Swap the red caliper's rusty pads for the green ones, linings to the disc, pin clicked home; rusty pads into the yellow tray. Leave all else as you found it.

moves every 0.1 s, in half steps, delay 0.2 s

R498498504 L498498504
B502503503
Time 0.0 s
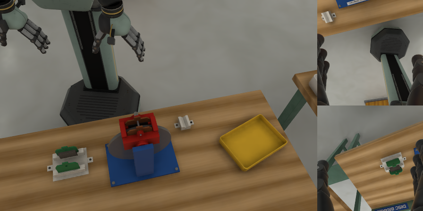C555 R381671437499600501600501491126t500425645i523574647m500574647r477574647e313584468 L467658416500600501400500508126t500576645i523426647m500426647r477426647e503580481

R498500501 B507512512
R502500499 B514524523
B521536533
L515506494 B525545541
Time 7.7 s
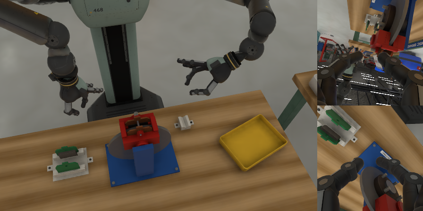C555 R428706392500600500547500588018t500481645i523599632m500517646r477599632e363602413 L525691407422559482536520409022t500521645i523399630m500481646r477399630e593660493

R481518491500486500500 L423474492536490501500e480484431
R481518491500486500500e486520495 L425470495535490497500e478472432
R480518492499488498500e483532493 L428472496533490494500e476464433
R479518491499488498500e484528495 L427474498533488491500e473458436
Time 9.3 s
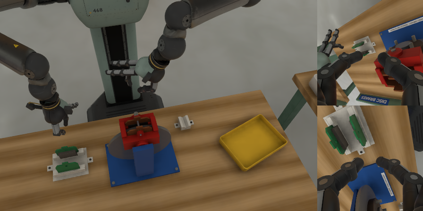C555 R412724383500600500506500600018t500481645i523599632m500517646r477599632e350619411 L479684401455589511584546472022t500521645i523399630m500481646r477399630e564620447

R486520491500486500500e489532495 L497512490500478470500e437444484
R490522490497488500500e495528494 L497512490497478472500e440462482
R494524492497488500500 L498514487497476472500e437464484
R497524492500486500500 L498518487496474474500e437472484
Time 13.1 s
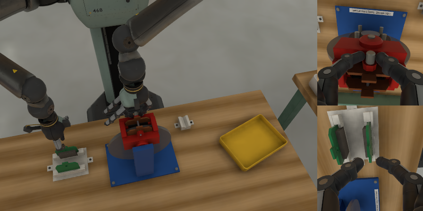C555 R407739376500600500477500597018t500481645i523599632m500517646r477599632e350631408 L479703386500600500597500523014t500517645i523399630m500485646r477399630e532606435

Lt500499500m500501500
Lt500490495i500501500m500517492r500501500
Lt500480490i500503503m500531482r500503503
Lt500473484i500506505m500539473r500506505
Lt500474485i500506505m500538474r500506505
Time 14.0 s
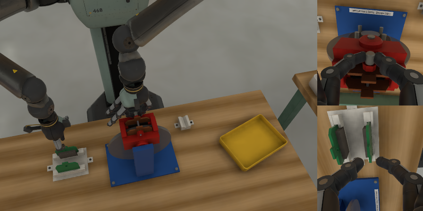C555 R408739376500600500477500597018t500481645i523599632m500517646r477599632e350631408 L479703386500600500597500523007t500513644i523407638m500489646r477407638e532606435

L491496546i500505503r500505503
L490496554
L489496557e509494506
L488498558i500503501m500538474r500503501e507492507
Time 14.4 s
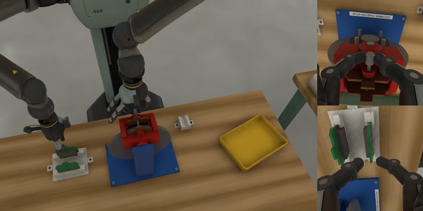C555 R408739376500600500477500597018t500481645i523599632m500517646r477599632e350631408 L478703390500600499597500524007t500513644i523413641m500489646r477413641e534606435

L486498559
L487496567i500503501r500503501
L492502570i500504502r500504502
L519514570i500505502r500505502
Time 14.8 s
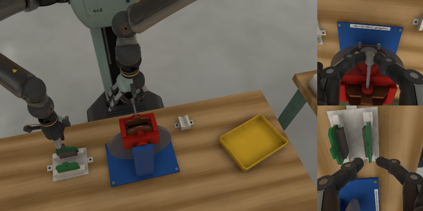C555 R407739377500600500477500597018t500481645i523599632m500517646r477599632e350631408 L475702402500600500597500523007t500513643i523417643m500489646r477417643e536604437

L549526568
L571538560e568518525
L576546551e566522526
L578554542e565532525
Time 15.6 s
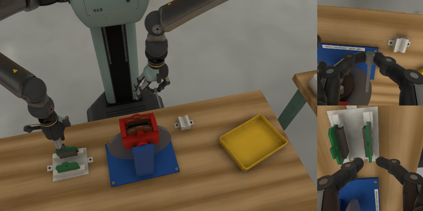C555 R408739377500600500477500597018t500481645i523599632m500517646r477599632e350631408 L498719425500600500597500523007t500513643i523422645m500489646r477422645e559612446

L574566528e554552537
L574568528e559570544
L568568525e556574546
L554576520e543580538
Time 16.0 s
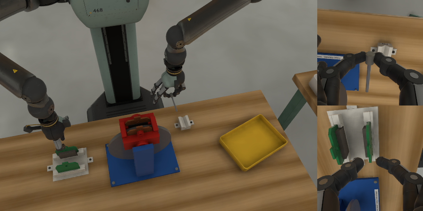C555 R408739376500600500477500597018t500481645i523599632m500517646r477599632e350631408 L515734431499600500597500523007t500513643i523422645m500489646r477422645e572623454

L535578514499500498500e521572519
L515564507e504550499
L504546502e497532492
L498524501e497516492
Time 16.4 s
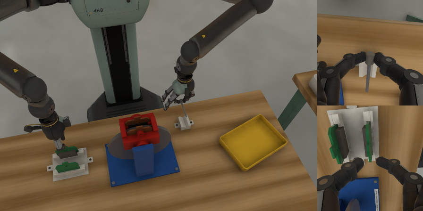C555 R408739377500600500477500597018t500481645i523599632m500517646r477599632e350631408 L525751434500600501597500523007t500513643i523422645m500489646r477422645e581639462

Le498504497
hold
hold
hold
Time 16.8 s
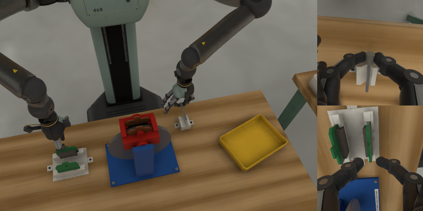C555 R408739376500600500477500597018t500481645i523599632m500517646r477599632e350631408 L525756434500600500597500523007t500513643i523422645m500489646r477422645e581643461

hold
L498498501
L497498500
hold
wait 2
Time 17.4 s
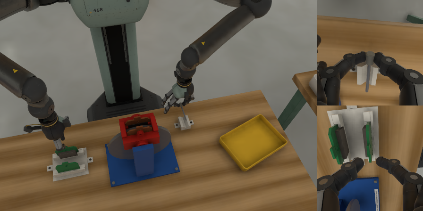C555 R408739376500600500477500597018t500481645i523599632m500517646r477599632e350631408 L524756434500600500597500523007t500513643i523422645m500489646r477422645e581643461

L502510486
L504522472497500500500
L507528468
L506528474497500500500
L504524485
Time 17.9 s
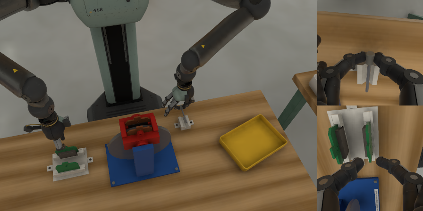C555 R408739377500600500477500597018t500481645i523599632m500517646r477599632e350631408 L525758431500600499597500523007t500513643i523422645m500489646r477422645e580644459

L502522496
L500512500
hold
L500498503
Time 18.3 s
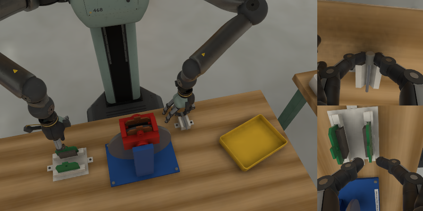C555 R408739376500600500477500597018t500481645i523599632m500517646r477599632e350631408 L526764427500600499597500523007t500513643i523422645m500489646r477422645e578648457

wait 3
Lt500487494m500522489
Lt500501500m500501500
Lm500499500
hold
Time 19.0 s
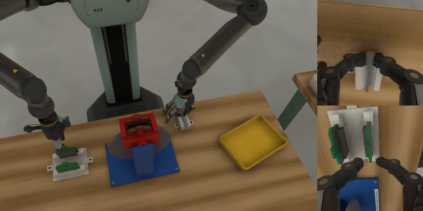C555 R408739376500600500477500597018t500481645i523599632m500517646r477599632e350631408 L526765427500600498597500523007t500513644i523422645m500488646r477422645e578648457

Lt500500499
Lt500501500m500500499
Lt500502500m500499500
Lm500498500
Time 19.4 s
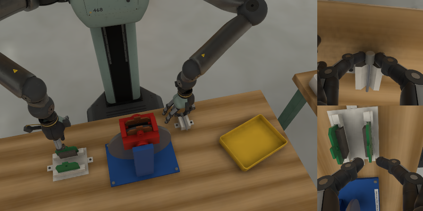C555 R408739376500600500477500597018t500481645i523599632m500517646r477599632e350631408 L526764427500600498597500523012t500516644i523422645m500486646r477422645e578648457

L500486503m500499500
L500462503
L497438500500494500500t500501500i500489494m500498500r500489494e502462503
L495416494500486500500t500501501i500483491r500483491
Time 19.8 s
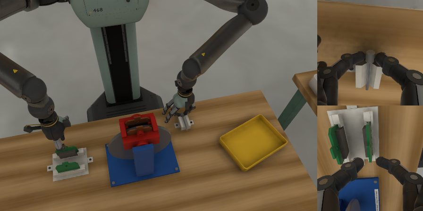C555 R408739376500600500477500597018t500481645i523599632m500517646r477599632e350631408 L526762427500600498597500523015t500517644i523422645m500485646r477422645e578648458

L490412490500478500500t500502501
L488418487500470500500i500488492m500499501r500488492
L488424484502466499500i500491493r500491493
L488426484503466500500i500492494m500499500r500492494e491456494
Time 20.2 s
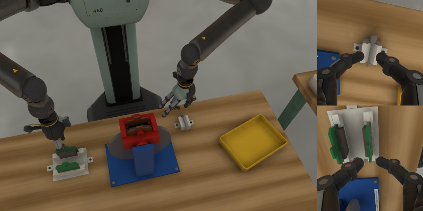C555 R408739377500600500477500597018t500481645i523599632m500517646r477599632e350631408 L524745425500600498593501536018t500518645i523407637m500483646r477407637e580638460

L487426482501464502500t500501500
L487426482500464500500i500498498r500498498
L487428485500466500500e481444494
L487428485501466502500i500498498r500498498e479436498
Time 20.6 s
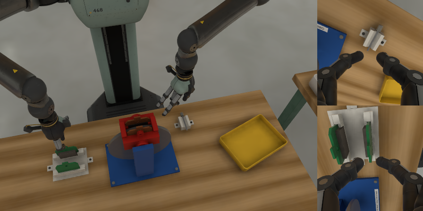C555 R408739376500600500477500597018t500481645i523599632m500517646r477599632e350631408 L522728421501600498580501560019t500519645i523399631m500482646r477399631e578629459

L485426483501464502500i500497497r500497497e476434500
L484430482500464500500e474442499
L483432480500466500500e475456496
L480434475501464502500r500496497e469452495
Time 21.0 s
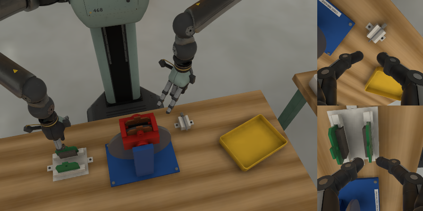C555 R408739377500600500477500597018t500481645i523599632m500517646r477599632e350631408 L519713417501600499561501579020t500520645i523400631m500482646r477400631e574616460

L476440473501464502500i500496497e463452490
L470442470500464500500r500498498e461460484
L465448466500466500500i500498498e456466480
L460454462501466502500e446462477
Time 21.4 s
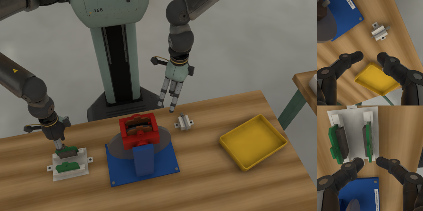C555 R408739376500600500477500597018t500481645i523599632m500517646r477599632e350631408 L514699411501600499537500593020t500520645i523398630m500482646r477397629e568605459

L453464455501466502500e442472468
L444474447500466500500e436488455
L437486440500466500500e428502446
L427494434498468501500e419508443
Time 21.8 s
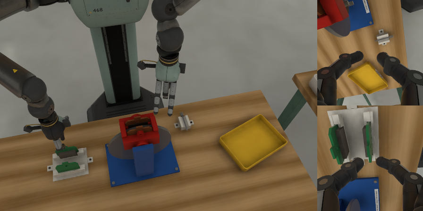C555 R408739377500600500477500597018t500481645i523599632m500517646r477599632e350631408 L504690401501600500511500599020t500520645i523397629m500482646r477397629e556597454

L427500434498470501500
L432502440498474501500
L447502454498478501500
L461500467498484501500
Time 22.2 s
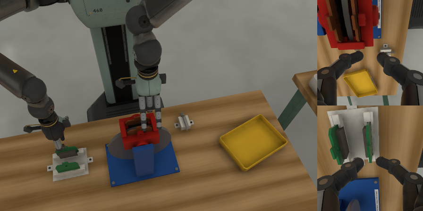C555 R407739376500600500477500597018t500481645i523599632m500517646r477599632e350631408 L489689386501600501487500599020t500520645i523397629m500482646r477397629e539598442

L479500481498490501500
L493500493
hold
L502498503
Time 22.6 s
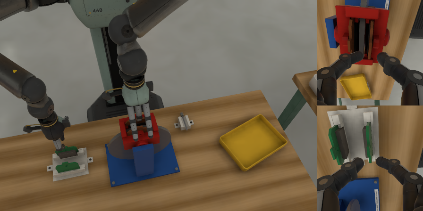C555 R407739376500600500477500597018t500481645i523599632m500517646r477599632e350631408 L481689379500600500476500597020t500520645i523397629m500482646r477397629e528601436

hold
hold
L502498503
L505498504
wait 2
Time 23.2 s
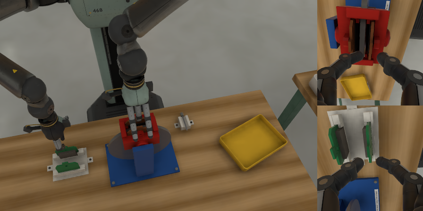C555 R407739376500600500477500597018t500481645i523599632m500517646r477599632e350631408 L481689379500600500477500597020t500520645i523397629m500482646r477397629e528602436

hold
R500518500 L501516504t500499500m500501500
R498536497 L499534506t500497499i500501501m500504499r500501501
R498540497 L500538503t500499500i500501500m500501500r500501500e497518490
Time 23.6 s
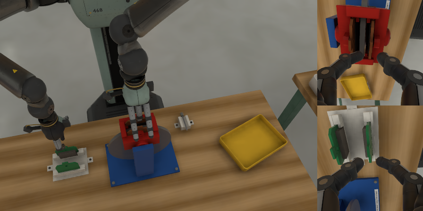C555 R407739376500600500477500597018t500481645i523599632m500517646r477599632e350631408 L481689379500600500477500597020t500520645i523397629m500482646r477397629e528602436

R500534500 L501530502t500497499i500501501m500504499r500501501
R501516502 L501516504500502500500t500500501i500499499m500499501r500499499
R502502503
hold
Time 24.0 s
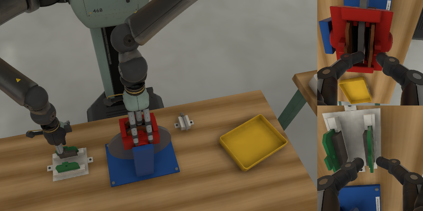C555 R407747376500600500477500597018t500481645i523599632m500517646r477599632e351635407 L481697379500600500477500597016t500518644i523398630m500484646r477399630e529605434

Lt500501500
Rt500502500i500503497m500499500r500503497 Lt500498500m500502500
Rt500505500m500496500 Lt500494500m500505500
Lm500505500
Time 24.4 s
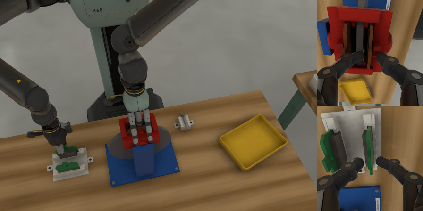C555 R407748376500600500477500597018t500481645i523599632m500517646r477599632e351636407 L481697379500600500477500597017t500518645i523397629m500484647r477397629e529605434

Rt500505500m500495500 Lt500494500m500505500
Rt500505500m500495500 Lt500499500m500506500
Rt500505500m500495500 Lm500505500
Rt500505500m500495500 Lt500500499m500506500
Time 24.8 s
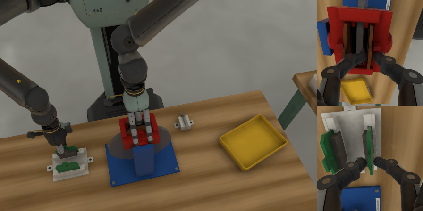C555 R407748376500600500477500597009t500486645i523598633m500512646r477598633e351636407 L481697379500600500477500597008t500514646i523397629m500489647r477397629e529605434

Rt500505500m500495500 Lt500495498i500501501m500505498r500501501
Rt500505497m500492496 Lt500485494i500504504m500517491r500504504
Rt500515492i500501499m500476486r500501499 Lt500476488i500506505m500530480r500506505
Rt500524485i500498502m500464474r500498502 Lt500470482i500506505m500538471r500506505
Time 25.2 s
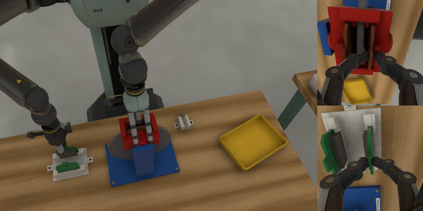C555 R407748376500600500477500597002t500490646i523598633m500509647r477598633e351636407 L481698379500600500477500597004t500515646i523398629m500493647r477398629e529605434

Rt500526483i500495504m500462472r500495504 Lt500470483i500506505r500506505
R501492502t500526484i500495504r500495504 L501494502i500506505r500506505
R501470502i500495504r500495504 L501474502i500507505m500537472r500507505
R502444503i500496503m500462473r500496503 L501448502
